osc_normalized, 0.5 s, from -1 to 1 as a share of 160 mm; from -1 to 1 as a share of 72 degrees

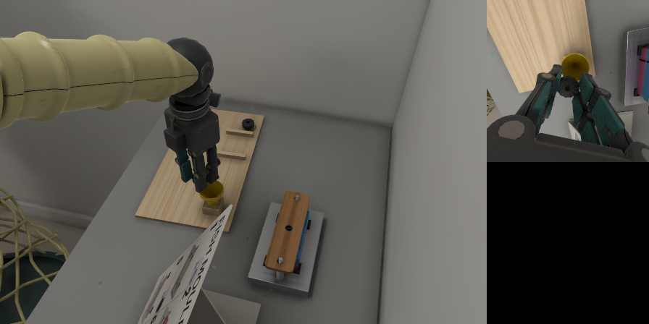R 714 -128 125, 0 0 -100, 68 -74 0, 26. Camera 772 -684 711, 3 70 -71, 100 -7 -2

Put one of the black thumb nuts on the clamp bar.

[0.593, -0.104, 0.130, -0.003, -0.002, 0.497, 0.71]
